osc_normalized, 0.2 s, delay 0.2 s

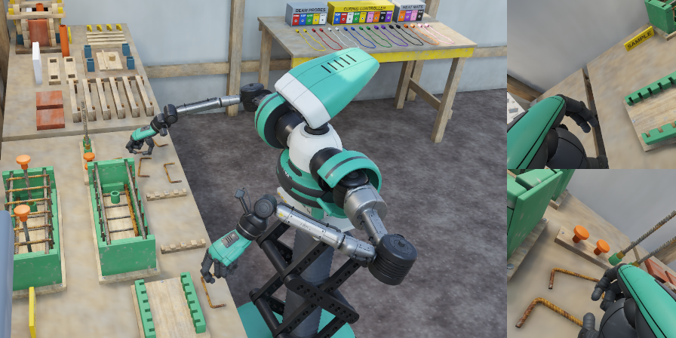R 431 -636 60, 10 -4 -99, 93 -34 11, 9, tips 18 30 106, 18 64 108, 6 43 74, -10 40 66, -21 39 60. L 462 300 274, 0 0 -100, -100 -6 0, 41, tips 15 -19 125, 24 -74 125, 6 -74 126, -9 -40 65, -21 -39 60. Base. Camera 885 1249 1284, -38 -74 -55, -91 41 7

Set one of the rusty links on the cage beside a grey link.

[0.009, 0.003, -0.135, 0.000, 0.001, 0.024, 0.81, 0.000, 0.000, 0.000, 0.000, 0.000, 0.000, 0.000, 0.000, 0.000, 0.000, 0.000, 0.000, 0.000, 0.000, 0.000, 0.000, 0.000, 0.000, 0.000, 0.000, 0.000, 0.16, 0.000, 0.000, 0.000, 0.000, 0.000, 0.000, 0.000, 0.000, 0.000, 0.000, 0.000, 0.000, 0.000, 0.000, 0.000, 0.000, 0.000, 0.000]
